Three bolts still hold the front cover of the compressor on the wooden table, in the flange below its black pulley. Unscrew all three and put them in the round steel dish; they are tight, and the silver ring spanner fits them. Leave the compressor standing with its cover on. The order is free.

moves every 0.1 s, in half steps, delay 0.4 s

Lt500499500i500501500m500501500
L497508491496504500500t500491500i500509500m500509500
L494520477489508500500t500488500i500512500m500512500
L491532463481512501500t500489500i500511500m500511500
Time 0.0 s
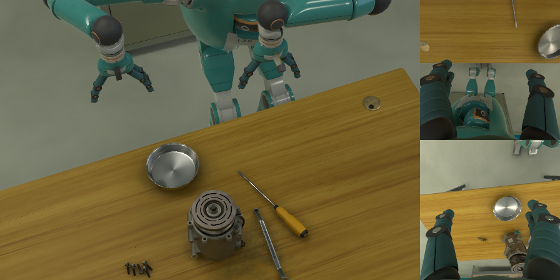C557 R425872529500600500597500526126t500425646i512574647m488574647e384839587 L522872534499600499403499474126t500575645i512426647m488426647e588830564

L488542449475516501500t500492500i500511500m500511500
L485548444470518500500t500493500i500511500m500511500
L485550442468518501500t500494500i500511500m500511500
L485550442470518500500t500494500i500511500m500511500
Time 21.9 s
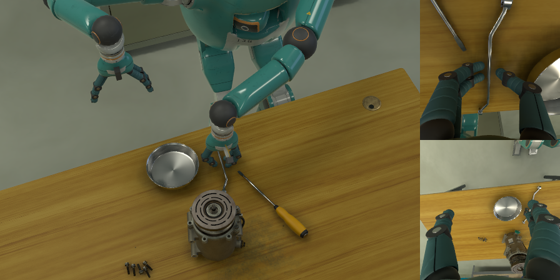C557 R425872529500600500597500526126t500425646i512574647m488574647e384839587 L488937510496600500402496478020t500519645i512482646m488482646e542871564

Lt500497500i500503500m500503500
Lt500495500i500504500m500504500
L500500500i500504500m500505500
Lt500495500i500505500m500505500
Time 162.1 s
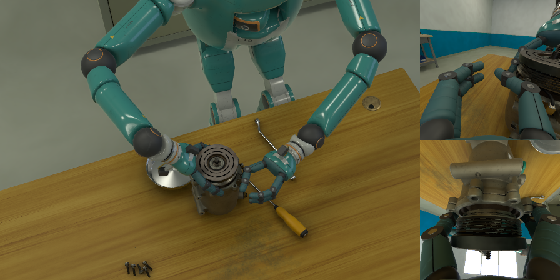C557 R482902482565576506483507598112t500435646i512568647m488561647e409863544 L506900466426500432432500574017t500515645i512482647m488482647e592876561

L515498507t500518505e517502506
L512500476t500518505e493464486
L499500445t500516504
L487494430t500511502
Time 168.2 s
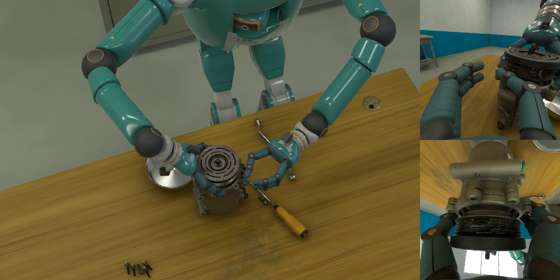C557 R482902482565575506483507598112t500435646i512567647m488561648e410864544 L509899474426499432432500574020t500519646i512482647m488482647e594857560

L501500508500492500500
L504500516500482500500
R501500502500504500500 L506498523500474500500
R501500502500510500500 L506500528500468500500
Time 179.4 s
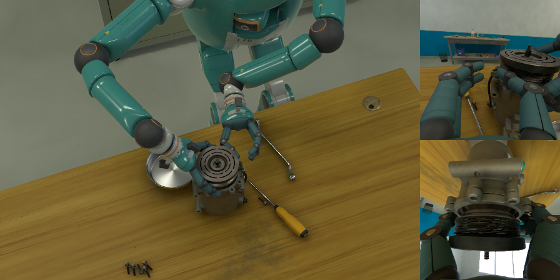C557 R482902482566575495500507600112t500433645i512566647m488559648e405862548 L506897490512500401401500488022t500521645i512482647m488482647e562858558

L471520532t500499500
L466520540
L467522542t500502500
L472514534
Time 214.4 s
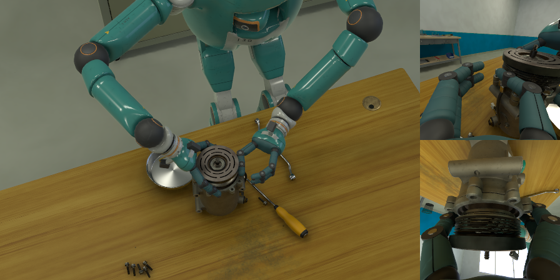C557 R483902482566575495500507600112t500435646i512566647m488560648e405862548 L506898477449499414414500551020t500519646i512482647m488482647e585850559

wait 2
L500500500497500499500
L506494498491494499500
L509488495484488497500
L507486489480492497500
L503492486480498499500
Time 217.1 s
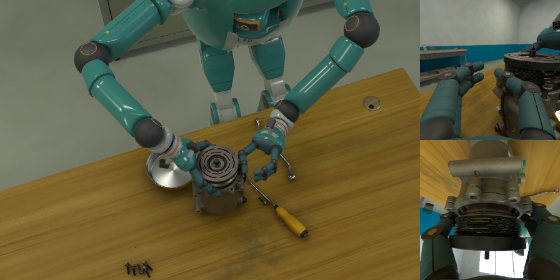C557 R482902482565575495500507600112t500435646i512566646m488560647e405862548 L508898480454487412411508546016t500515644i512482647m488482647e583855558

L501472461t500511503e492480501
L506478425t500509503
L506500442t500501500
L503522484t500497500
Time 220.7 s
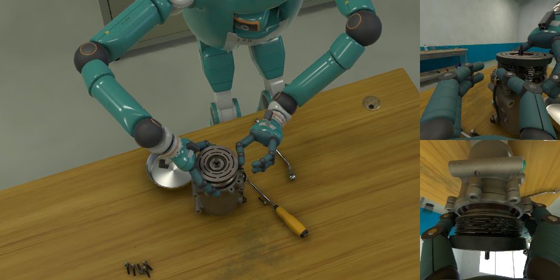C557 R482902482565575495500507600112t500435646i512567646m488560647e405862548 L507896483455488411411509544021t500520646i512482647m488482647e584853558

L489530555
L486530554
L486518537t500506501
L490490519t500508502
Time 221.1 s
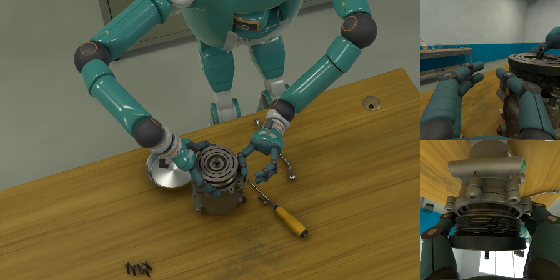C557 R482902482565575495501507600112t500435646i512567647m488560647e405861548 L508897478460487409408507539019t500518645i512482647m488482647e582856558

L496474484t500510503
L505470438t500511503
L512490429t500504501
L509512462t500499500
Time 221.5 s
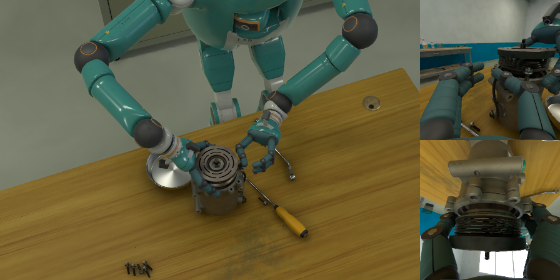C557 R482902482565575495500507600112t500435646i512567647m488560647e405861548 L507900486460489409408508539014t500513643i512482647m488482647e582856558

L502524499t500497500
L499522520t500496499
L494524530
L492526541t500499499
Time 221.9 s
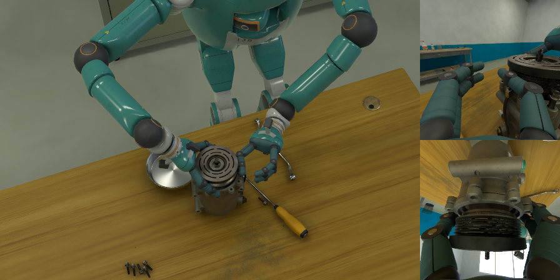C557 R482902482566575495500507600112t500435646i512567647m488560647e405861548 L508896476460488409409508540024t500523646i512482647m488482647e582854558

L491526546
L489528545t500504501e493504498
L488512532t500507502
L490488519t500509503
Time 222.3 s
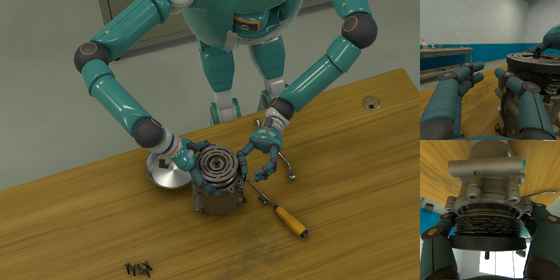C557 R482902482565575495500507600112t500435646i512567647m488560647e405861548 L508897479460488409408507539017t500516645i512482647m488482647e582856558

L496472484t500510503
L505472438t500511503
L512490429t500504501
L508512465t500499500
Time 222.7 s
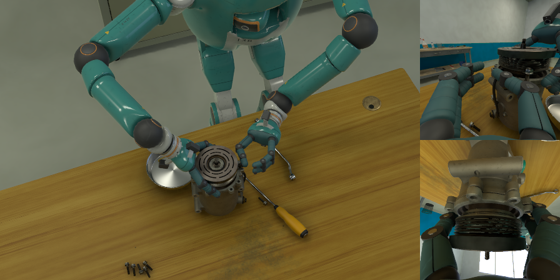C557 R482902482566575495500507600112t500435646i512567647m488560647e405862548 L507900486460489409408508539014t500513643i512482647m488482647e582855558

L503522501
L499522520t500497499
L496524529t500497499
L494526541
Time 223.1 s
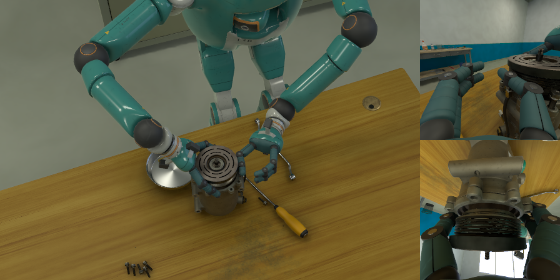C557 R482902482566575495500507600112t500435646i512567647m488560647e405862548 L508896476460488409409508540024t500522646i512482647m488482647e582854558

L491526546
L491528544t500503501
L489518534t500506502
L492488518t500508503
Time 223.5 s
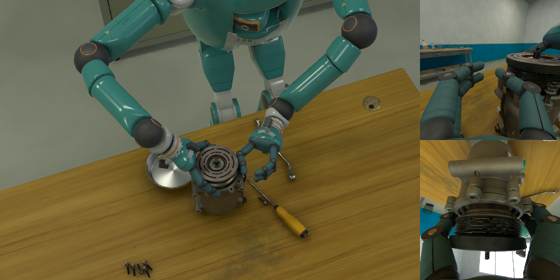C557 R482902482565575495500507600112t500435646i512567647m488560647e405862548 L508897479460488409408507539018t500517645i512482647m488482647e582856558

Rt500529502m500477502 L497472486t500510503e492476501
L505470438t500511503
L512490429t500504501
L510514464t500499500
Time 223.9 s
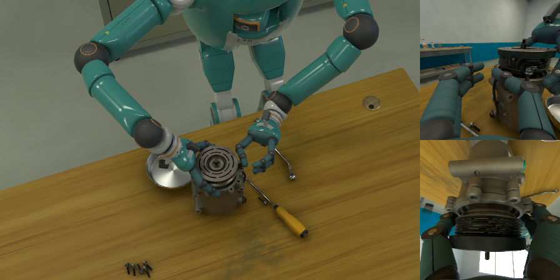C557 R482902482565575495500507600112t500435646i512567647m488560647e405862548 L507900486460489409408508539014t500512643i512482647m488482647e583856558

L503522501t500497499
L499522520t500497499
L494524530t500498499
L492526541
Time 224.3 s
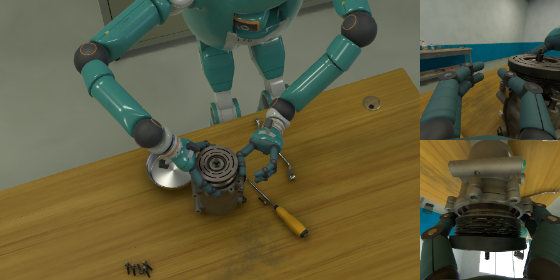C557 R482902482565575495500507600112t500435646i512567647m488560647e405862548 L508896476460488409409508540023t500522646i512482647m488482647e581854558

L490528547
L491528544t500504501
L494516536503496497500t500507502
L508490522504488499500t500509503
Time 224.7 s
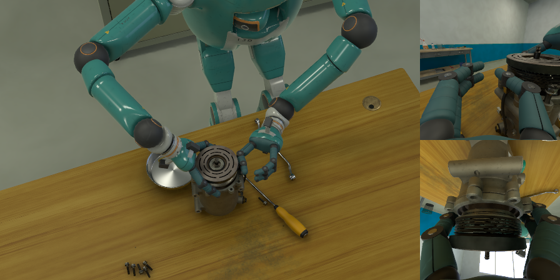C557 R482902482565575495500507600112t500435646i512567647m488560647e405862548 L508897479460488409408507539017t500516645i512482647m488482647e582855558

L519486512506488500500t500509503
L519504499511494502500
L513514495510498503500t500500499
L507510497t500498499
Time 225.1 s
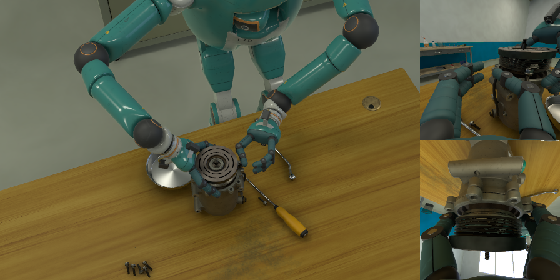C557 R482902482566575495500507600112t500435646i512567647m488560647e405862548 L508900487462490408407507537016t500515644i512482647m488482647e583856558

Lt500497499
hold
hold
L514498469500490500500
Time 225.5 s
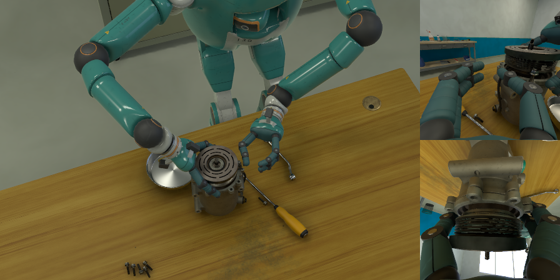C557 R482902482566575495500507600112t500435646i512567647m488560647e405862548 L511900487466495406406504534023t500521646i512482647m488482647e585854558

L523496440497482499500
L503496452497486499500
L480498482
L476500505
L479502518
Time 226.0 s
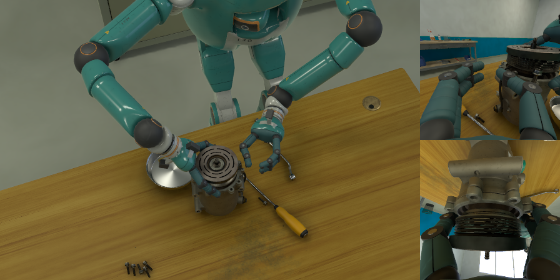C557 R482902482565575495500507600112t500435646i512567647m488560647e405862548 L512900484469495405405504531020t500519645i512482647m488482647e584854558

L474504529t500504501
L473504536t500506502e480496499
L473506538t500508502
L481506535t500509502
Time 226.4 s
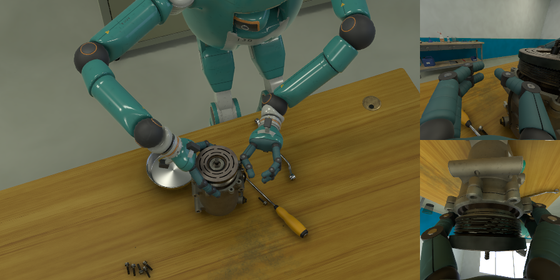C557 R482902482565576495501507600112t500435646i512567647m488560648e405861548 L512899478475494403403504524017t500516645i512482647m488482647e580856558

L500506530t500511503
L525504516t500511503
L536500472t500508502
L532494431t500501500
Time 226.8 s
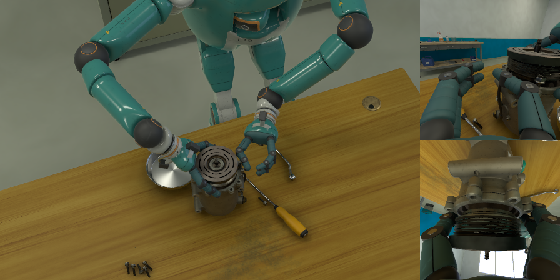C557 R482902482565575495500507600112t500435646i512567647m488560648e405861548 L509900484475494403403504525015t500513644i512482647m488482647e578855557

L504496443t500496499
L481498477t500495499
L476500505t500496499
L477502519
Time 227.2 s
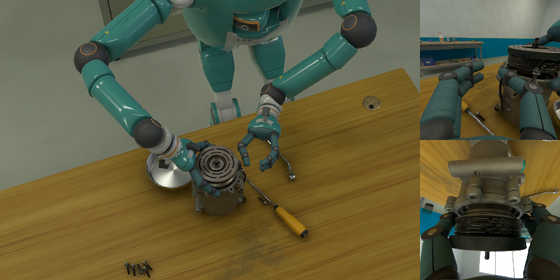C557 R482902482565575495500507600112t500435646i512567647m488560648e405862548 L512900485475494403403504525025t500524647i512482647m488482647e582855558

L477504530
L473504536t500505501
L473504538t500506502
L479504536t500508502
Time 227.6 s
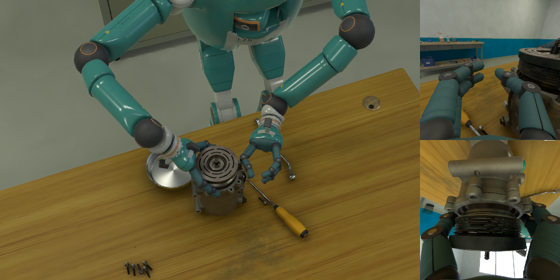C557 R482902482565576495501507600112t500435646i512567647m488560648e405861548 L512899478475494403403504525018t500516645i512482647m488482647e580856558

L500504530t500510503
L525500516t500512503
L536498472t500509502
L531494433t500501500e509498501
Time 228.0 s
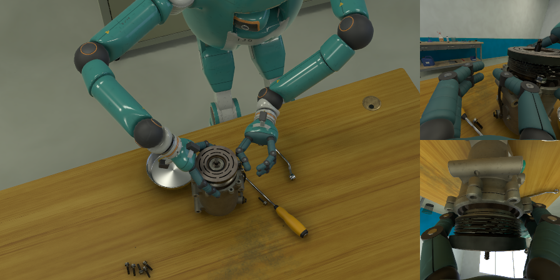C557 R482902482565575495500507600112t500435646i512567647m488560648e405861548 L509900484475494403403504525014t500513644i512482647m488482647e579856557

L506496442t500496499e487498499
L480498475e478504498
L474500505e482506498
L478502521e487502499
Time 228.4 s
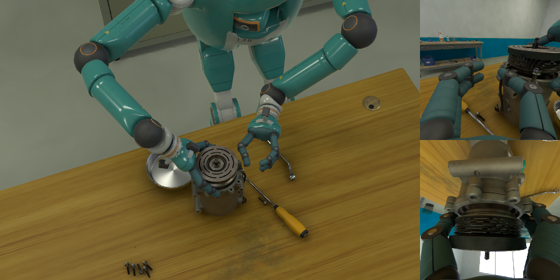C557 R482902482565575495500507600112t500435646i512567647m488560648e405861548 L512900485475494403403504525025t500523646i512482647m488482647e582855558

L475504531
L475506535t500505501
L475506537
L479506536t500508502
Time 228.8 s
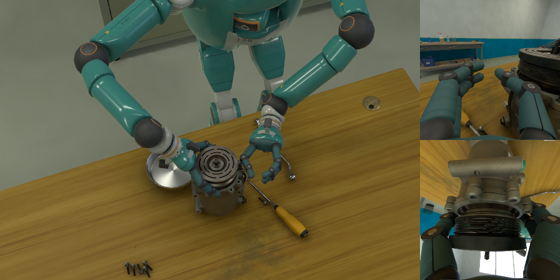C557 R482902482565576495501507600112t500435646i512567647m488560648e405862548 L512899478475494403403505525018t500516645i512482647m488482647e580856557

L500504530t500510503
L525500516t500511504
L536496472t500508502
L531494433t500500499
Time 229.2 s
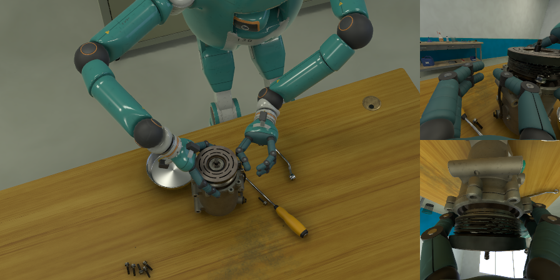C557 R482902482565576495500507600112t500435646i512566647m488560648e405862548 L509900484475494403403504525015t500513644i512482647m488482647e579855557

L506496442t500497499
L481498477t500496499
L475500507
L478502521
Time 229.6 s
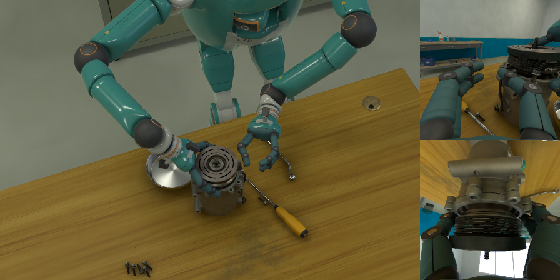C557 R482902482565575495500507600112t500435646i512566647m488560648e405862548 L512900485475494403403504525024t500523647i512482647m488482647e582855558

L477504530
L475504535
L475506537t500506502
L479506536t500508502
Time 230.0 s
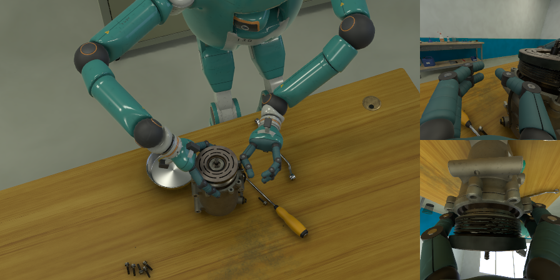C557 R482902482565576495501507600112t500435646i512566647m488560648e405862548 L512899478475494403403504525018t500517645i512482647m488482647e580856557

L500504530t500509502
L522504524t500510502
L522502513t500508502e511488502
L510500505t500500501e503494501
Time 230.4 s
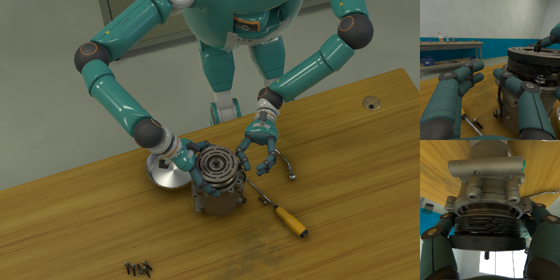C557 R482902482565575495500507600112t500435646i512566647m488560648e405862548 L509900484475494403403504525015t500514644i512482647m488482647e579855557

Lt500497500
Lt500496499
Lt500497499
hold
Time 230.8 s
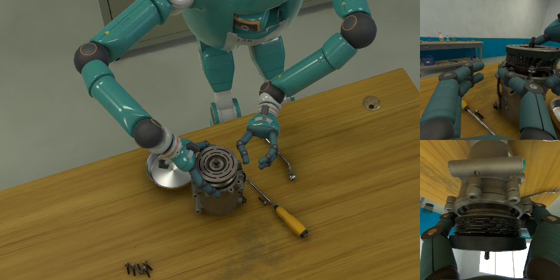C557 R482902482565575495500507600112t500434646i512566647m488560648e405862548 L511900489475494403403504525024t500523646i512482647m488482647e581854558

L509498478
L522496434
L517496425
L492498456
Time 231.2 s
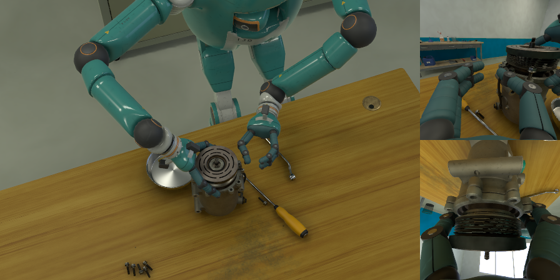C557 R482902482565575495500507600112t500434646i512567647m488560648e405861548 L511900489475494403403504525021t500520646i512482647m488482647e581854558

L473498491
L477500513
L477500524
L475502531500498500500t500504501
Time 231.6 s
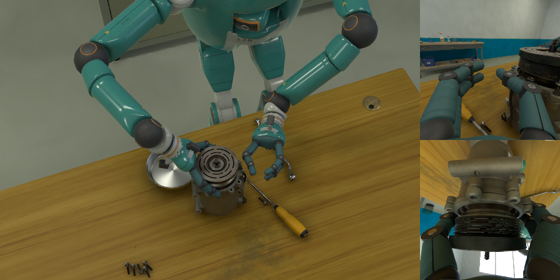C557 R482902482565575495501507600112t500434646i512567647m488560648e405861548 L514900478475494403403505525021t500519646i512482647m488482647e582855558

L475504535t500506501
L473504536t500508502
L488504532t500509502
L512504527t500512503
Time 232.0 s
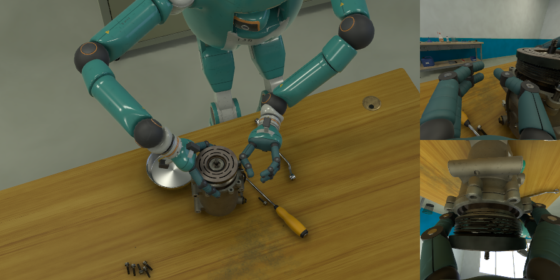C557 R482902482565575495501507600112t500434646i512566647m488560648e405861548 L511900479475494403403504525016t500515645i512482647m488482647e580856558

L533498496t500512503
L538494447t500504501e513492501
L518494434t500497500
L489496459t500495499
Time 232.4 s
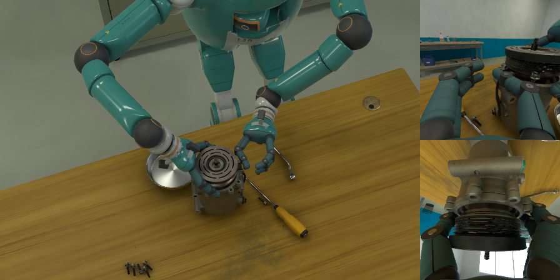C557 R482902482565575495500507600112t500434646i512566647m488560648e405861548 L508900486475494403403504525015t500514644i512482647m488482647e578856557

L474500493
L477502513
L477502524
L473502531
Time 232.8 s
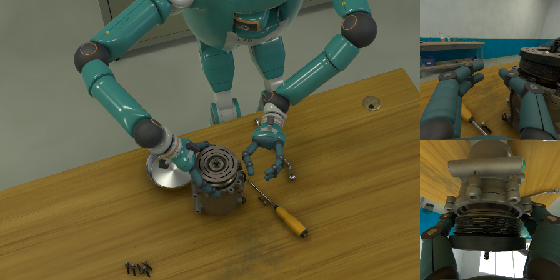C557 R482902482566575495500507600112t500434646i512566647m488560648e405862548 L514900478475494403403505524025t500523647i512482647m488482647e581855558

L473504536t500505501
L475504537t500507502
L488504532t500509502
L512502527t500511503
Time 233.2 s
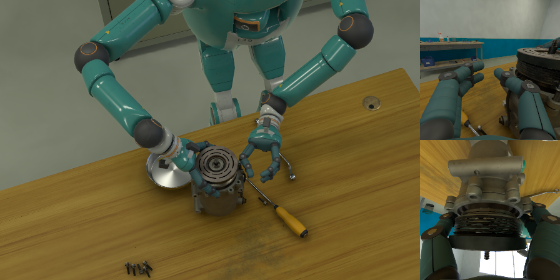C557 R482902482565575495501507600112t500434646i512566647m488560648e405861548 L511900479475494403403504525016t500515645i512482647m488482647e579855557

L533498498t500511503
L538494447t500504501
L518494434t500498500
L490496461t500496499
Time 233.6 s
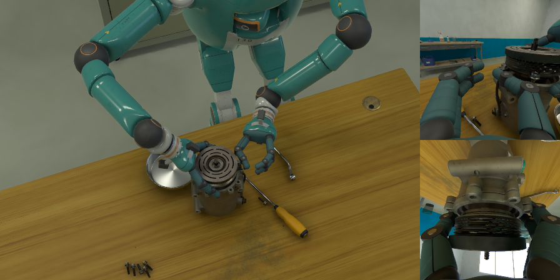C557 R482902482565575495500507600112t500434646i512566647m488560648e405862548 L508900486475494403403504525015t500514644i512482647m488482647e578855557

L476500492
L479502512
L477502524
L474504533
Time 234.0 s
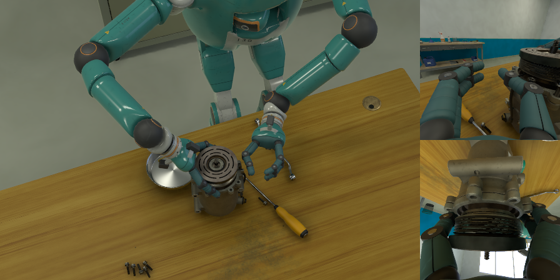C557 R482902482565575495501507600112t500434646i512566647m488560648e405861548 L514899478475494403403505524024t500523646i512482647m488482647e581855558

L474502533t500505501
L475502535t500507502
L487502533t500509502
L512502527t500510503e509490501
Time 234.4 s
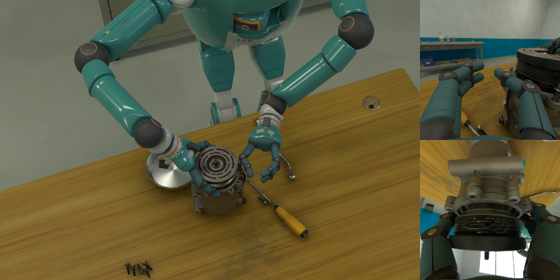C557 R482902482565575495501507600112t500434646i512566647m488560648e405861548 L511900479475494403403504525016t500515645i512482647m488482647e579855557

L533498496t500511503
L538494447t500503501
L518492434t500498500
L490496461t500496499
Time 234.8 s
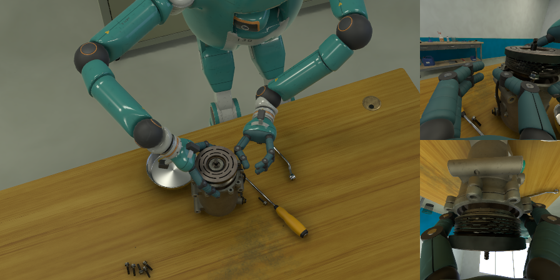C557 R482902482565575495500507600112t500434646i512566647m488560648e405862548 L508900486475494403403504525015t500514644i512482647m488482647e578855557

L474500493
L479502512
L479502523
L474504533
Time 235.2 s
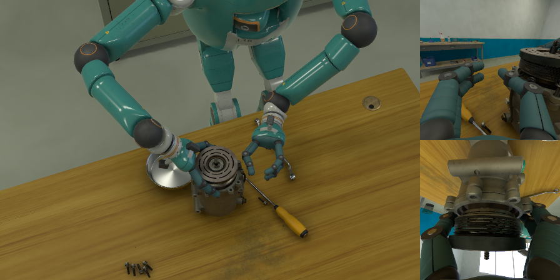C557 R482902482565575495500507600112t500434646i512566647m488560648e405862548 L514899478475494403403505524024t500522646i512482647m488482647e581855558

L475502535t500505501
L475502535t500507502
L487502533t500509502
L512502527t500511503
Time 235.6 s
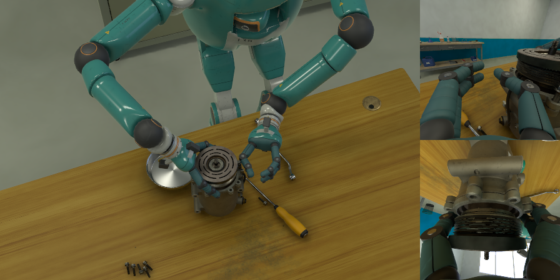C557 R482902482565575495501507600112t500434646i512566647m488560648e405862548 L511899479475494403403504525016t500515645i512482647m488482647e579855557

L524502519t500510502
L518500508t500504501
Lt500498500
Lt500496499
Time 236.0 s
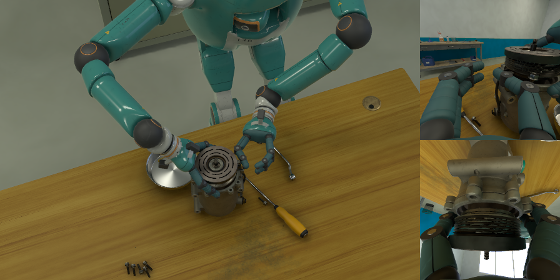C557 R482902482565575495500507600112t500434646i512566647m488560648e405862548 L508900486475494403403504525016t500515644i512482647m488482647e578855557

hold
hold
L512494457496506500500t500499500
L519490418493512498500e504500500
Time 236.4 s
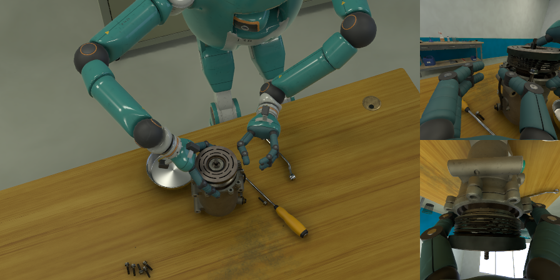C557 R482902482566575495501507600112t500434646i512566647m488560648e405862548 L511900488475494403403504525024t500523646i512482647m488482647e581854558

L503492435e491502499
L478496474
L476502505500502500500
L479504518
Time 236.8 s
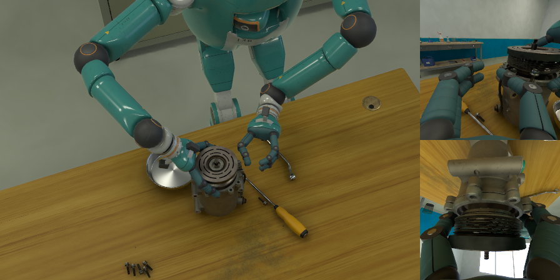C557 R482902482566575495501507600112t500434646i512566647m488559648e405862548 L512899485474493404404505526021t500520646i512482647m488482647e582854558

L478504527
L475506535t500505501
L475506537
L479508536t500508502
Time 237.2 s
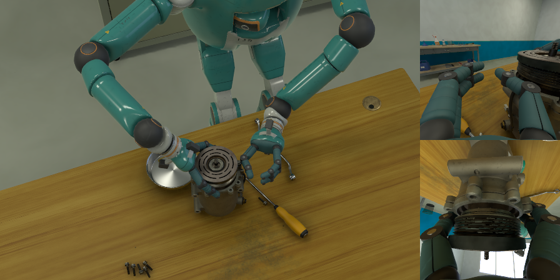C557 R482902482565576495501507600112t500434646i512566647m488559648e405861548 L511898477470491405405506530018t500517645i512482647m488482647e580855558

L500506528t500510502
L524502512t500511502
L534496470
L528492432t500501500
